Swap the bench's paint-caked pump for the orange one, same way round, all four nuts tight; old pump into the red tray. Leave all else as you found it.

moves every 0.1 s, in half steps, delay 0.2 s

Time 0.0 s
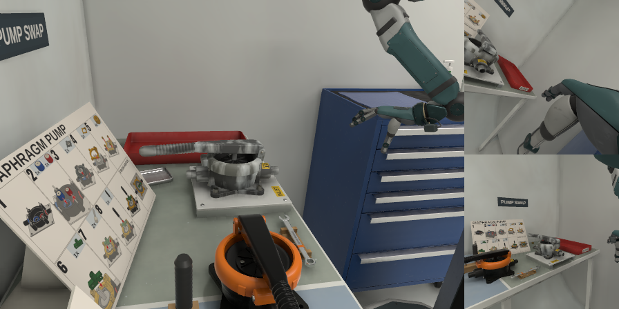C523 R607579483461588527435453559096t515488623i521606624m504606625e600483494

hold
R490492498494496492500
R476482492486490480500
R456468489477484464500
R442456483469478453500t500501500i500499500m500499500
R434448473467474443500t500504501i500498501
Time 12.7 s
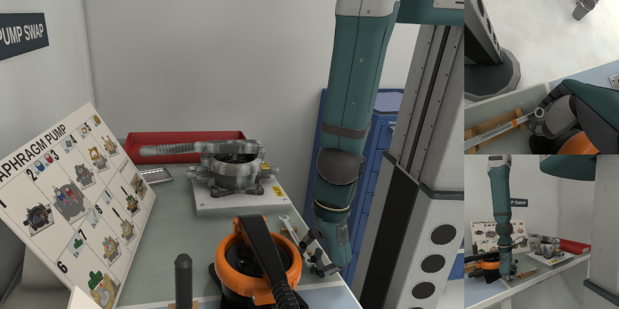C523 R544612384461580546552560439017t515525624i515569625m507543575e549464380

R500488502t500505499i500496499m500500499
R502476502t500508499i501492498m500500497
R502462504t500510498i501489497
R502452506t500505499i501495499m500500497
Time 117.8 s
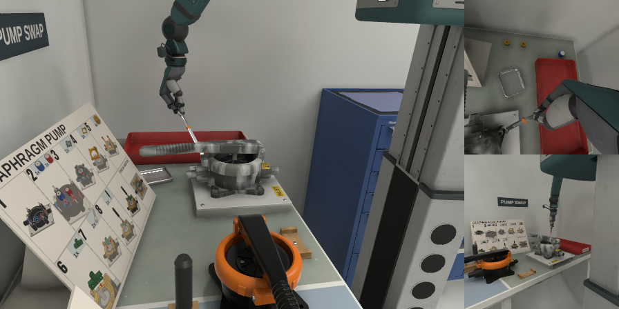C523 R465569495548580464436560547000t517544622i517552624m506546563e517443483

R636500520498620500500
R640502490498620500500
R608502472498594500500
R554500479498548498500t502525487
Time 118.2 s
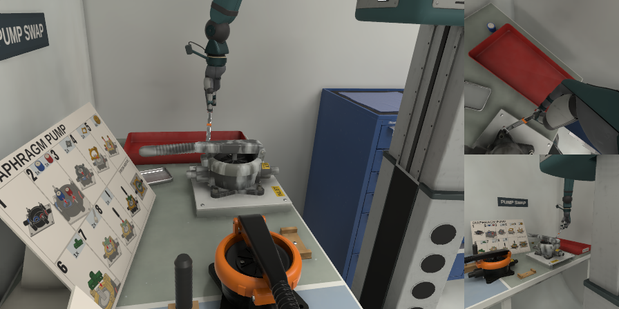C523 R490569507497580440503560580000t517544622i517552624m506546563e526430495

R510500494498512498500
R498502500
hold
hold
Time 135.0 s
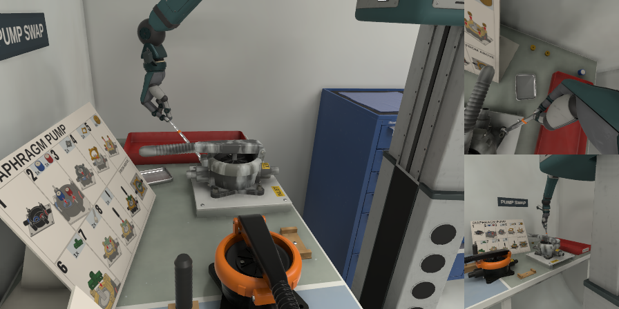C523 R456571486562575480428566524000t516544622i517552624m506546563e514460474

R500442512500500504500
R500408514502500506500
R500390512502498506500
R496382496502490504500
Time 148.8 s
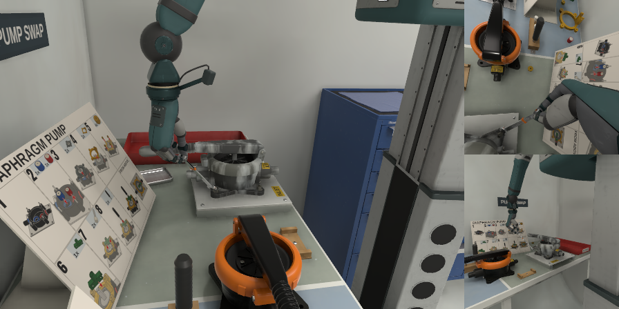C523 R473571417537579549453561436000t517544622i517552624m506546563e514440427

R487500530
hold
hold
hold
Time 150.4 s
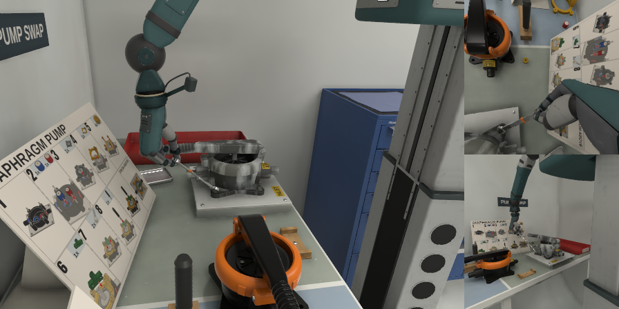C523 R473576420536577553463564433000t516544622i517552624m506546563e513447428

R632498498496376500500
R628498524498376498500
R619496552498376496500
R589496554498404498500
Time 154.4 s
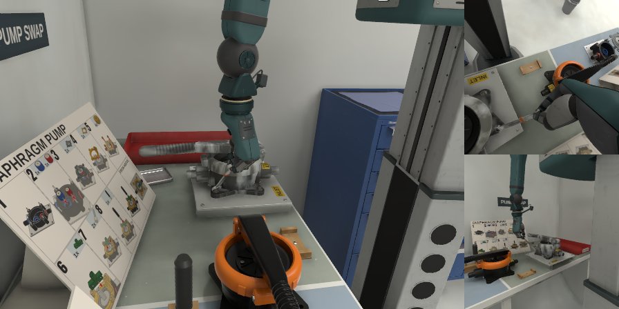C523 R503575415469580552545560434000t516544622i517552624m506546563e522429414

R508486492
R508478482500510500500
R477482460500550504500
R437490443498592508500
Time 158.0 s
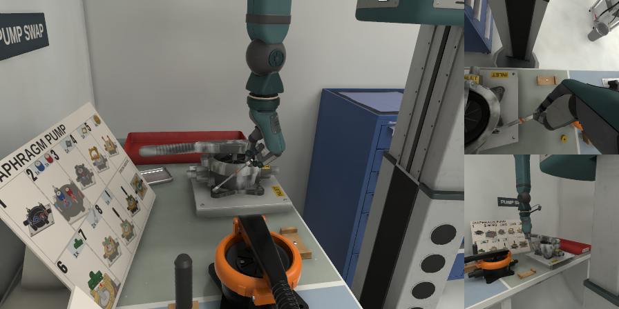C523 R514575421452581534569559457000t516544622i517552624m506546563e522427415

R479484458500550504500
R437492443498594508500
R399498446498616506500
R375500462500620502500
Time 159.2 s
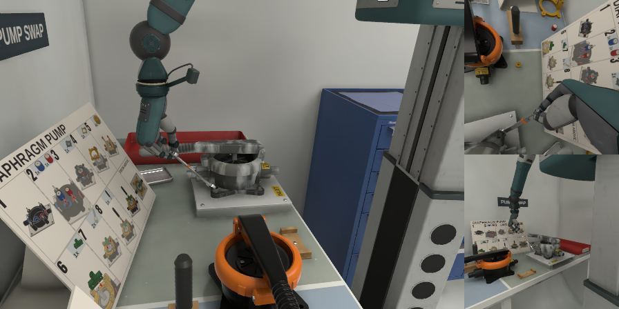C523 R468571422546579540441561447000t516544622i517552624m506546563e513443432

hold
hold
hold
hold
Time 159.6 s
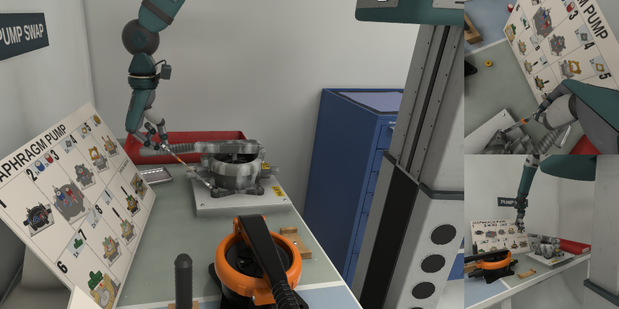C523 R463571431556580523426560469000t516544622i517552624m506546563e511445439

R496518508502502490500
R492536512504504480500
R500536512502502484500
R510524502500492494500
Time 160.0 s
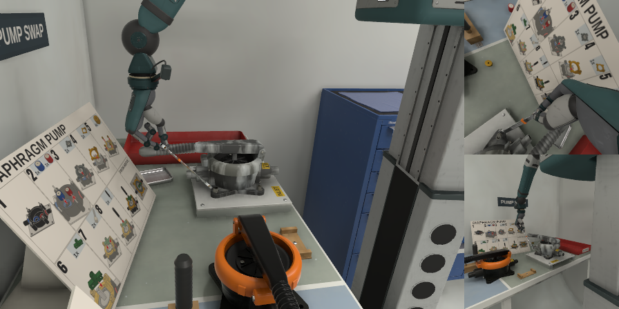C523 R462572431557578523428562470000t516544622i517552624m506546563e511448439

R529508461496452500500
R555500419494406502500
R580496405492382504500
R603494420492376504500
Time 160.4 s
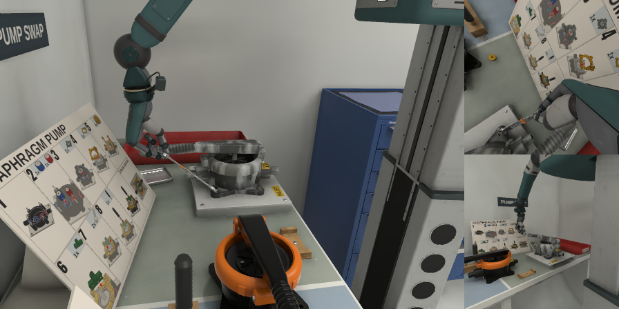C523 R464577431559574530436567462000t515544622i517552624m506546563e511456438

R617492444492376504500
R629494466494376504500
R634496486496376502500
R636498512498374498500
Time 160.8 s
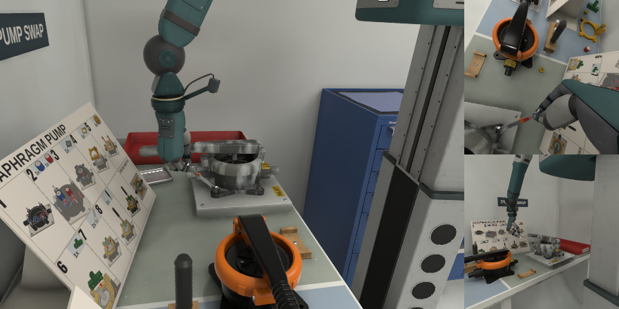C523 R481576415515578560487562423000t516544622i517552624m506546563e516441422

R631498544498374498500
R611498562498384498500
R565496547498428498500
R520494514500476498500
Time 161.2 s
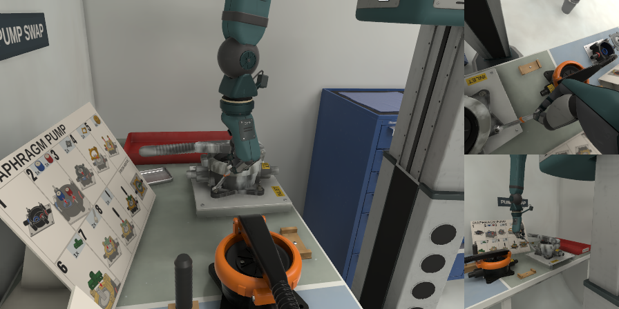C523 R506575415464580548552560439000t516544622i517552624m506546563e522429414

R508486492
R508478482500510500500
R479482458500550504500
R435490443498592506500
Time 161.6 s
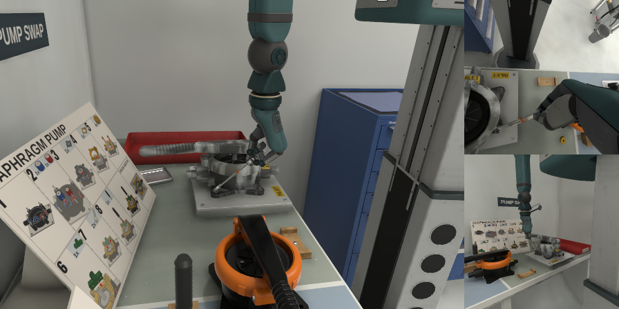C523 R514574420452581534569559457000t516544622i517552624m506546563e523426414

R395498444498614504500
R373500462500620502500
R366500488500622502500
R366500518500620502500
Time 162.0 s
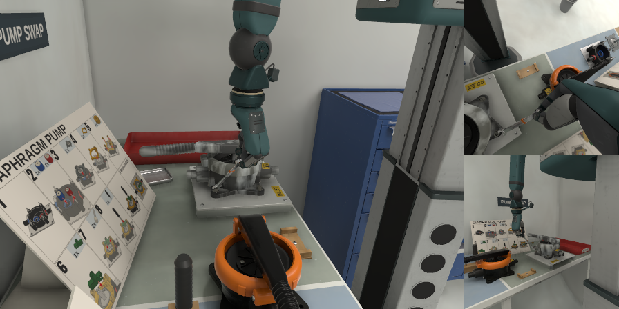C523 R504571411474580554535560428000t516544622i517552624m506546563e524426412

R369500546500620502500
R377500574500620502500
R392500600500622502500
R418500611500612502500
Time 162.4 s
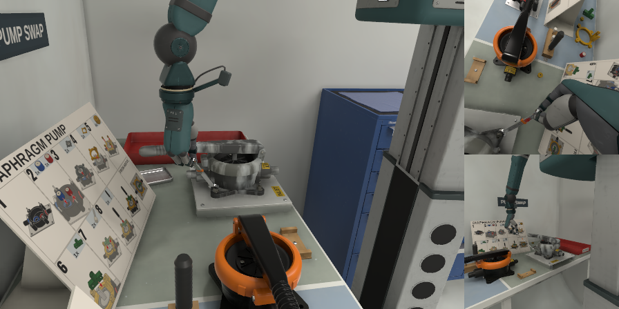C523 R479571413525579555468561427000t515544622i517552624m506546563e516437423

R457500579500572502500
R487500532
hold
hold
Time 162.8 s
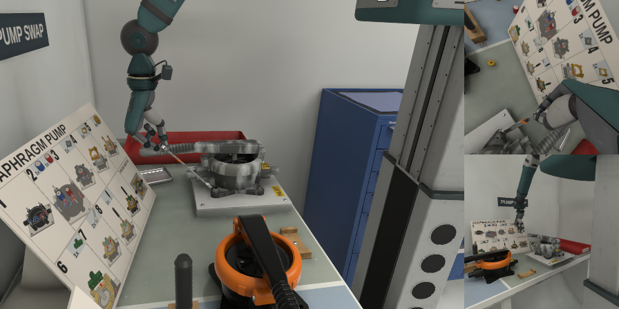C523 R462571431556579524427561468000t515544622i517552624m506546563e511446439

hold
hold
R496518506502502490500
R494536510504504480500
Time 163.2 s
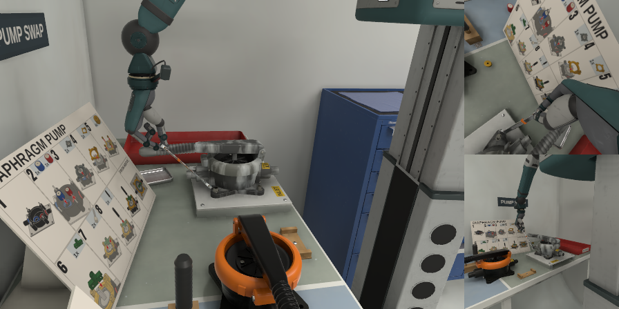C523 R462571431556580523426560470000t515544622i517552624m506546563e511446439

R502536514502504484500
R510522504500494494500t504525487
R529508461496452500500
R555498419494406504500
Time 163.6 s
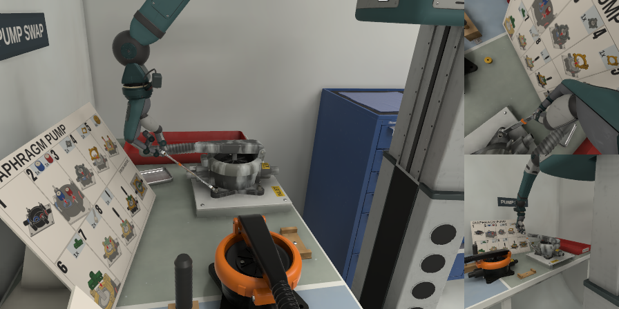C523 R462576433563574523432567472000t515544622i517552624m506546563e511456440

R578492403492382506500
R601490418492376506500
R615492438494376506500
R623492464494378504500
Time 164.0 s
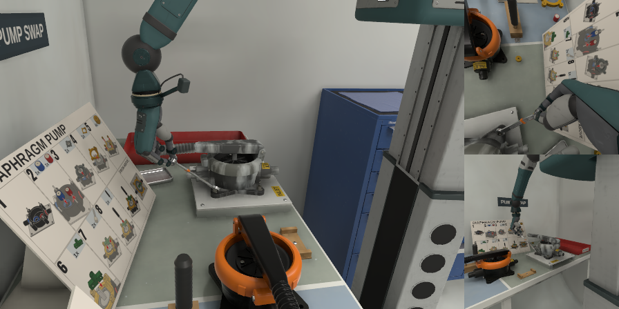C523 R471577421542576549456564438000t515544622i517552624m506546563e513449430

R630496488496378500500
R632498512498376498500
R629498542498376498500
R611496560498386498500
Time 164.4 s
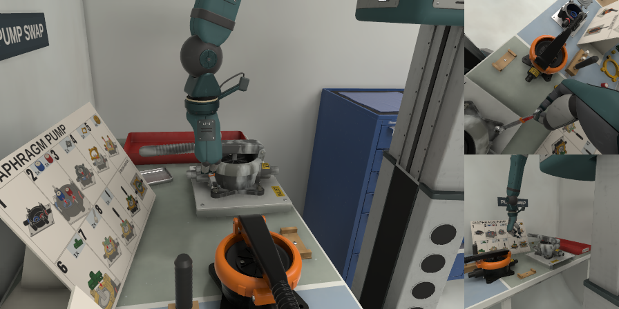C523 R494575413488580559520561423000t515544622i517552624m506546563e520434416

R565494545498430498500
R520492512500478498500
R508486492
R508480482500510500500
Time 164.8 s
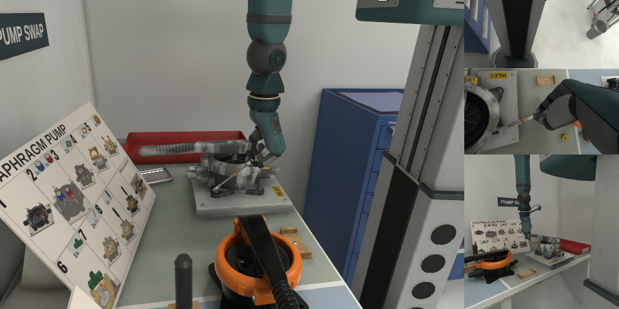C523 R513575420453581536566559454000t516544622i517552624m506546563e522427415

R479484460500548504500
R433492443498592506500
R393498444498616504500
R371500462500620502500
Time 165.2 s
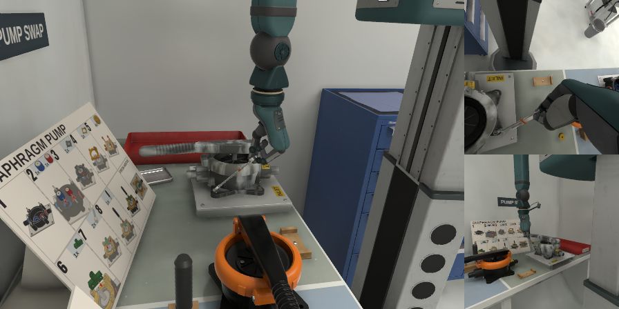C523 R514571417457580541561560448000t516544622i517552624m506546563e525424412

R364500490500622502500
R364498520500622502500
R369498546500620502500
R379500572500618502500
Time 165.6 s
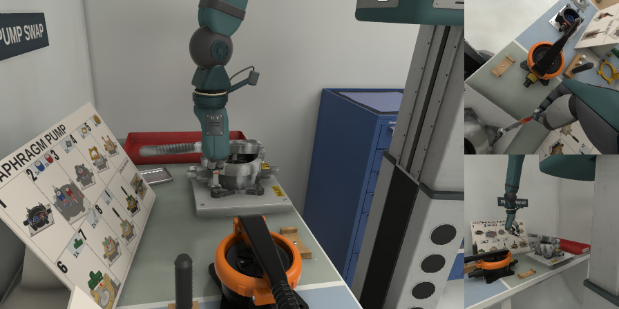C523 R491571409501580560500560420000t516544622i517552624m506546563e520432416

R394502600500620502500
R418502615500614502500
R457500581500572502500
R487500532500528502500
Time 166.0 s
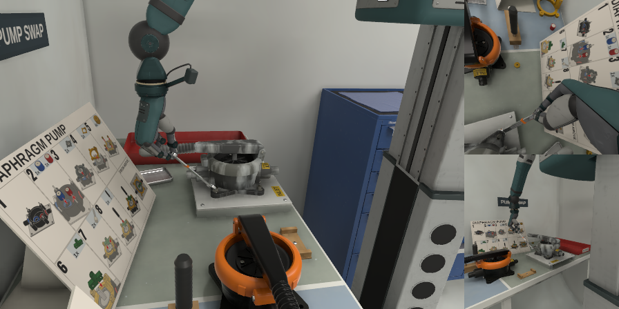C523 R467571422546579539440561448000t516544622i517552624m506546563e513443432

R500500502
hold
hold
hold
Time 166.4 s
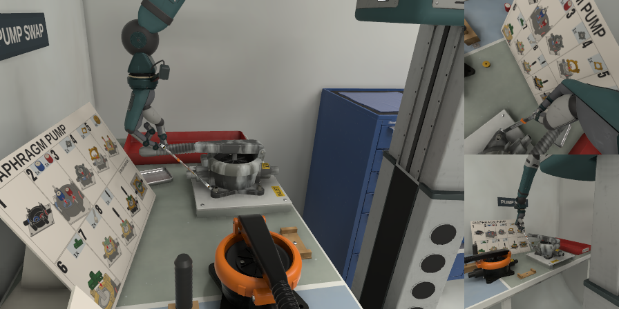C523 R462571431556580522426560471000t516544622i517552624m506546563e511446440

R498516508502500490500
R496534510504500480500
R502536514502500484500
R510522504500492494500
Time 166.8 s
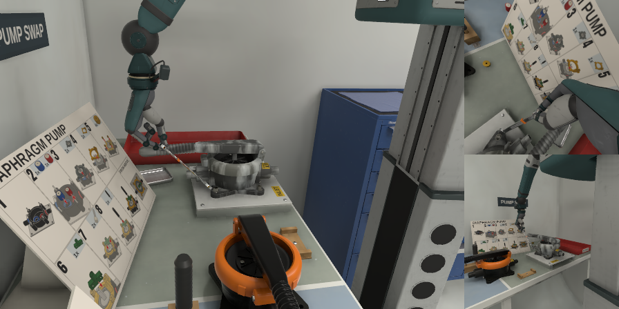C523 R462571432556580522426560471000t516544622i517552624m506546563e511448440

R529506461496452502500
R557496419494408506500
R582492401494382506500
R599492414494378506500
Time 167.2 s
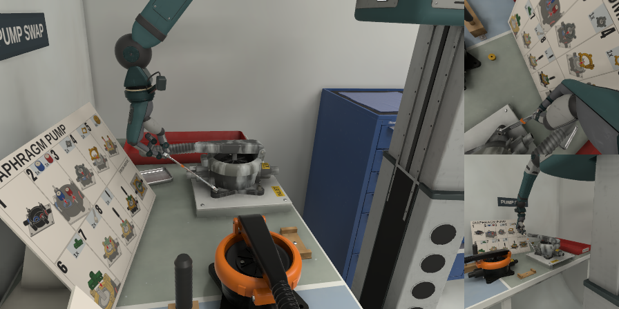C523 R463577433562574526433567468000t516544622i517552624m506546563e511455438

R613492440494378504500
R623492462496378502500
R632494486496376500500
R632498510498378500500
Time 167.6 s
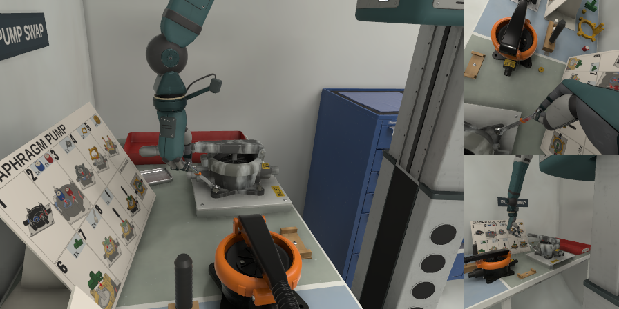C523 R479576416522578558477562425000t516544622i517552624m506546563e516440422

R627498540498378498500
R611496562498386498500
R565496543500430498500
R520492512500478498500
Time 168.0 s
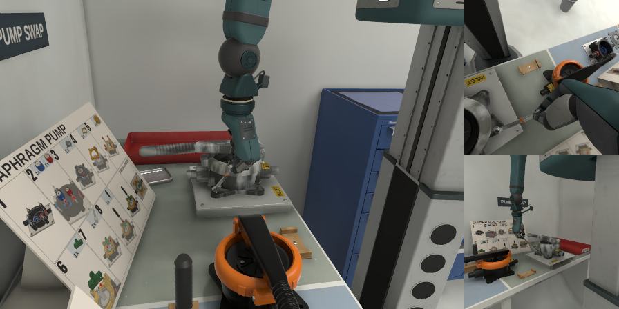C523 R503575414470580552543560433000t516544622i517552624m506546563e522429414

R506486492
R508480484500510500500
R477484458500550504500
R431490441498592506500
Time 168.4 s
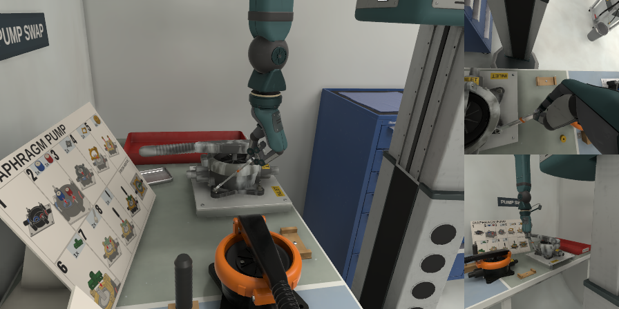C523 R514573420453581535567559455000t516544622i517552624m506546563e523426414

R389496444498616504500
R369500464500620502500
R362502492500620500500t505525486i506474485
R364500520500620502500
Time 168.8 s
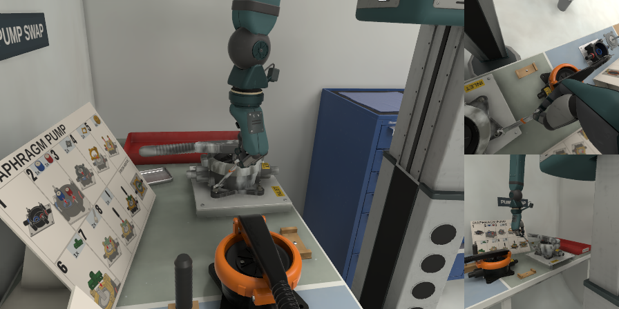C523 R504571411475580555533560427000t516544622i517552624m506546563e524426413

R371500548500618502500
R379500574500618502500
R396500602500620502500
R422500613500612502500
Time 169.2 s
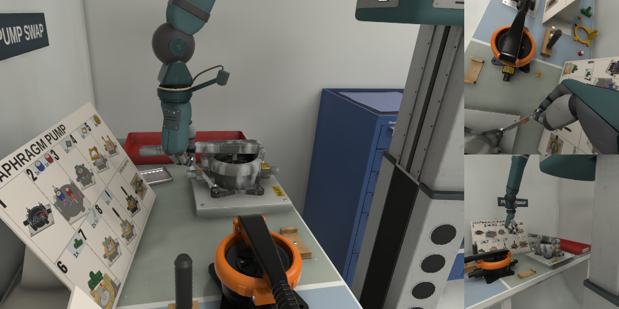C523 R478571413526580555466561428000t516544622i517552624m506546563e516438423

R459500581500572502500
R487500532
hold
hold
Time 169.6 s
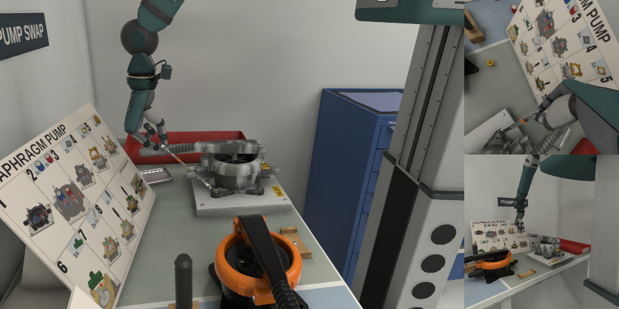C523 R462571432556580523427561469000t516544622i517552624m506546563e511446439

hold
hold
R498518508502500490500
R496534512502500480500
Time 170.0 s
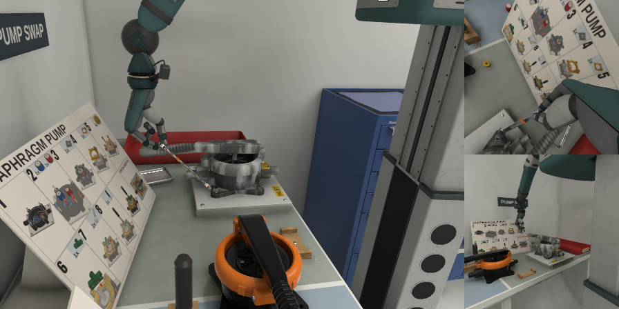C523 R462571432556580523426560470000t516544622i517552624m506546563e511445440

R504534514502500484500
R512522504500492494500
R531506461496452502500
R555498417494408504500
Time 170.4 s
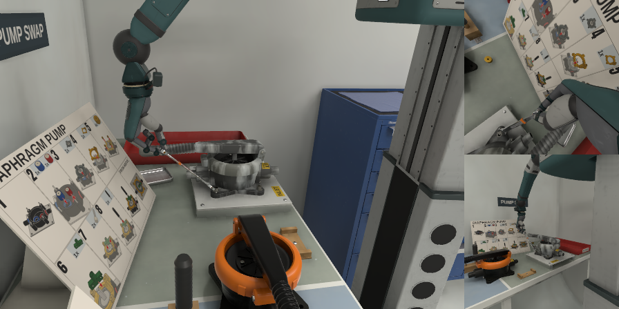C523 R462575433562575523431566471000t516544622i517552624m506546563e511456441

R584494401494382506500
R607494416494376506500
R619494440494376504500
R627496464496378502500
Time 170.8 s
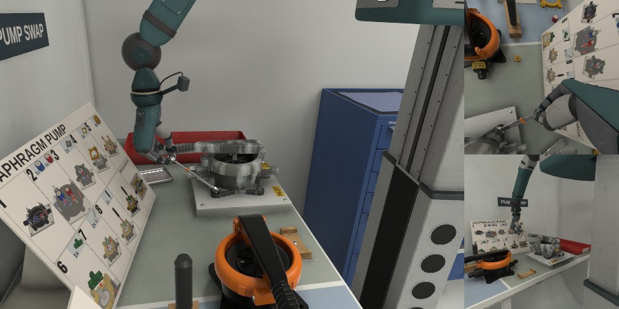C523 R470576421541577549455564437000t516544622i517552624m506546563e513448430

R636500488498378500500
R638502514500376498500
R631502544500376496500
R609500562500386496500
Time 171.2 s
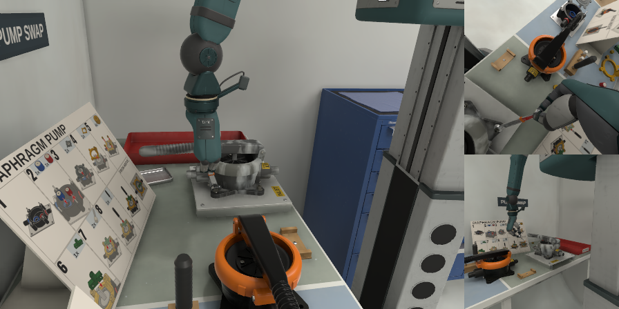C523 R493574412488580559519560423000t516544622i517552624m506546563e520433416

R567498549500428498500
R522496518500476500500
R508488496500500500500
R506480484500510500500
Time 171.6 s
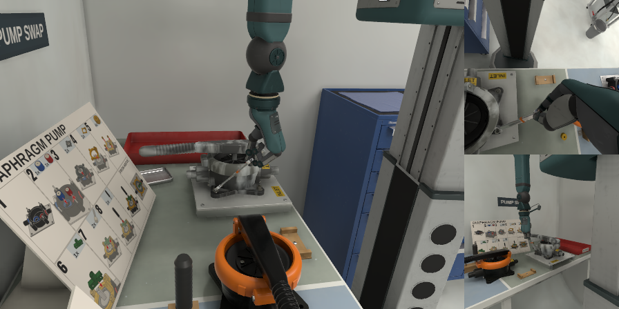C523 R513574420454581537566559453000t516544622i517552624m506546563e523427415

R477482458500548504500
R433490441498590506500
R393496444498614504500
R367500466500620500500
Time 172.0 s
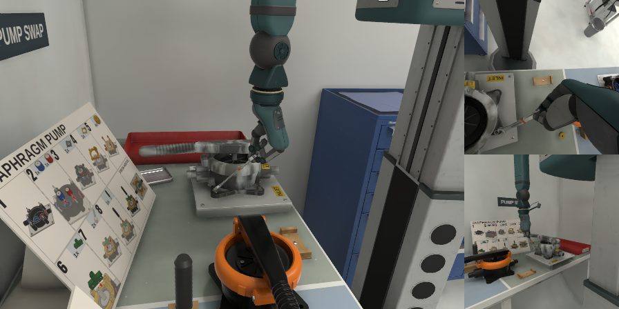C523 R513571417457580541560560447000t517544622i517552624m506546563e525424413

R362500492500620500500
R366500520500618502500
R371500548500618502500
R379500578500620502500
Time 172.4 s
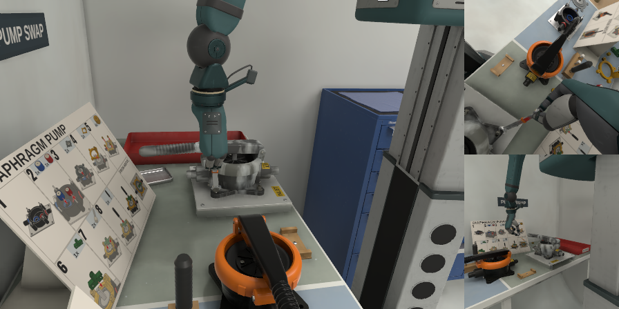C523 R490571410501580561500561420000t517544622i517552624m506546563e520431417

R396502602500620502500t503525487
R422502611500610502500
R457500581500572502500
hold
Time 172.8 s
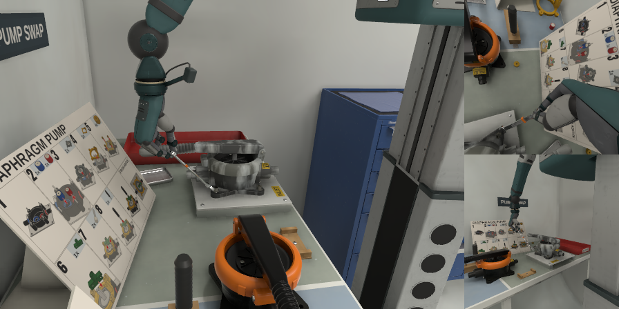C523 R467571423546579539440561448000t517544622i517552624m506546563e513443432

hold
hold
hold
hold
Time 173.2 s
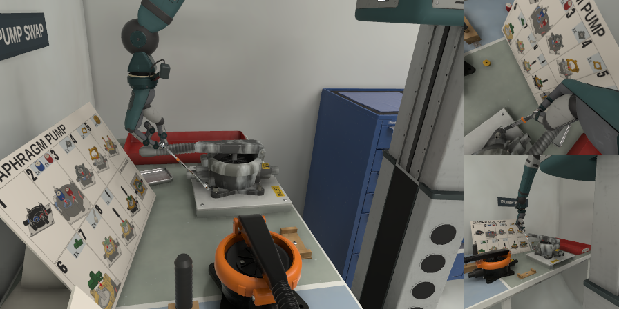C523 R462571432556580523426560470000t517544622i517552624m506546563e511446440

hold
hold
hold
hold
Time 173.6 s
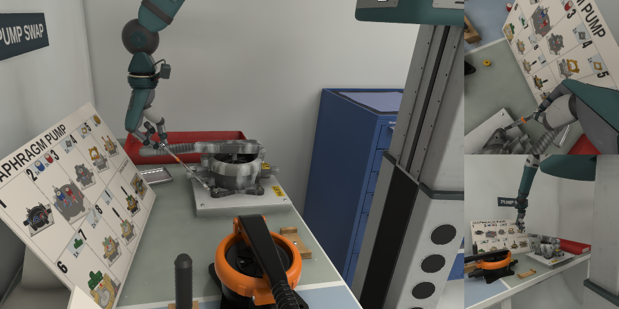C523 R462571432556580523426560470000t517544622i517552624m506546563e511445440

hold
R502512506502500490500
R504526510502498480500t502525487
R506530512502498482500
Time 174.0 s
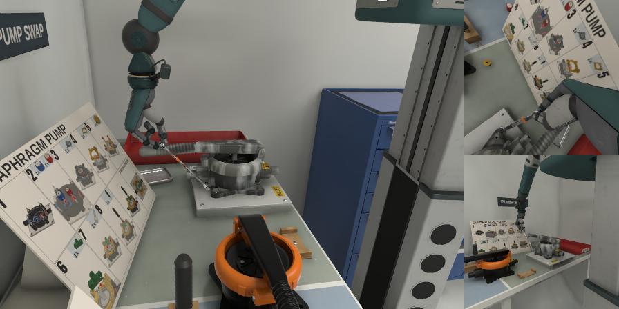C523 R462571432556580523426560469000t517544622i517552624m506546563e511445440

R512522502500490492500
R529506459496450502500
R557498419494406504500
R576494405492384504500
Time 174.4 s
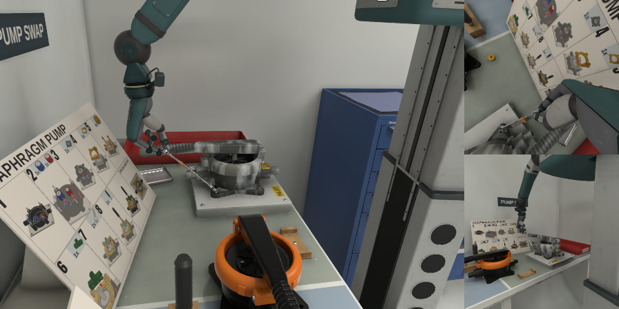C523 R463576434563574526434568468000t517544622i517552624m506546563e511455441

R599494418494378506500
R613494440494376504500
R623492464494376502500
R630496486496376500500
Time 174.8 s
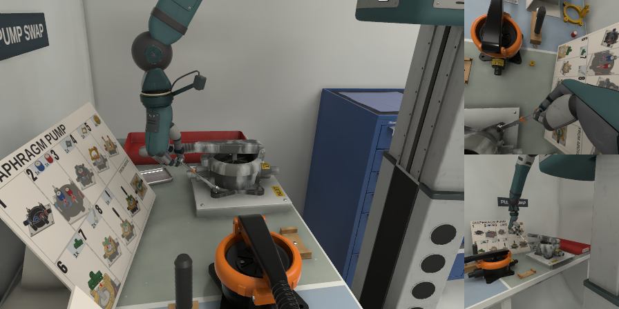C523 R476575418528578557472563428000t517544622i517552624m506546563e514443426

R632498512496376500500
R625498538498378498500
R609496558498386498500
R565494545498428498500
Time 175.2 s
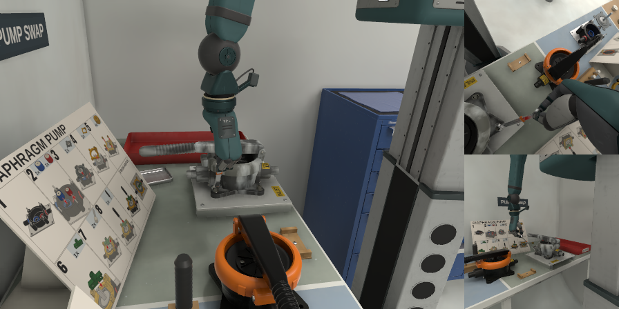C523 R500574414474580555538560430000t517544622i517552624m506546563e521430415

R522492514500476498500
R508486492
R508478480500510500500t501525488i505473485
R477482458500550504500
